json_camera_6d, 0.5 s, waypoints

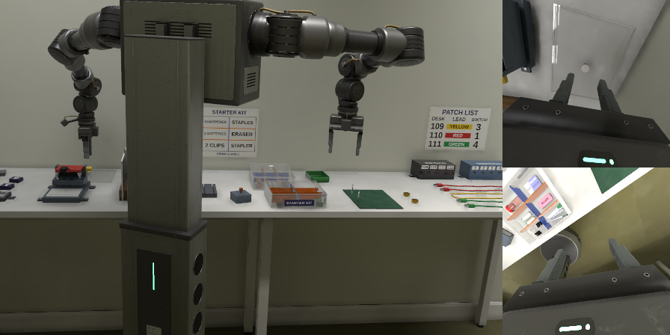R 319 -59 1760, -4 96 27, 98 10 -19, 81. L -671 -55 2100, -4 96 27, -12 -27 96, 45. Base. Camera 1431, 4 -96 -27
{"right": {"position": [0.319, -0.059, 1.760], "rotation": [0.213, -0.253, 0.944, 0.976, 0.099, -0.194], "gripper": 0.081}, "left": {"position": [-0.671, -0.055, 2.100], "rotation": [-0.992, -0.009, -0.125, -0.118, -0.269, 0.956], "gripper": 0.045}, "base": [0.000, 0.000, 0.000]}

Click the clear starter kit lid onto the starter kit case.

{"right": {"position": [0.319, -0.059, 1.760], "rotation": [0.213, -0.253, 0.944, 0.976, 0.099, -0.194], "gripper": 0.081}, "left": {"position": [-0.675, 0.016, 2.118], "rotation": [-0.992, -0.009, -0.125, -0.117, -0.270, 0.956], "gripper": 0.045}, "base": [0.000, 0.000, 0.000]}
